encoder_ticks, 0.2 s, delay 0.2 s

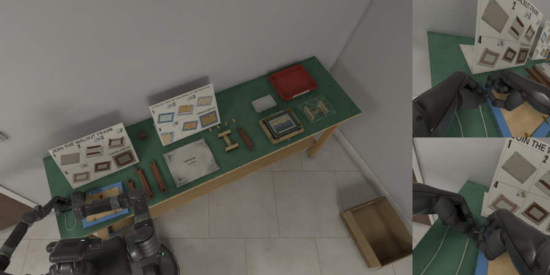R joints 51 6 -83 87 8 -73 101, 471 119 34, 13 32 -94, 98 -16 9, 0, tips 17 41 106, 19 50 107, 6 45 63, -10 43 56, -22 42 51. L joints 49 51 -76 84 123 -31 6, 466 146 47, -30 -77 -56, -95 21 21, 0, tips 15 -42 125, 21 -51 126, 6 -45 63, -10 -41 57, -22 -41 51. Torso joints 391. Base. Camera -244 -359 1709, 41 -21 -89, -43 -90 1
2627,2114,1101,3040,2136,1218,3199,0,17,41,106,19,50,107,6,45,63,-10,43,56,-22,42,51,2608,2632,1181,3003,3447,1694,2117,0,15,-42,125,21,-51,126,6,-45,63,-10,-41,57,-22,-41,51,391,0,0,2048

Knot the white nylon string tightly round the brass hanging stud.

2626,2114,1101,3039,2136,1219,3199,10,17,30,108,17,64,108,6,44,70,-10,41,63,-21,40,57,2620,2636,1170,3005,3456,1694,2117,0,17,-58,120,20,-37,120,6,-45,62,-10,-43,56,-21,-41,51,391,0,0,2048
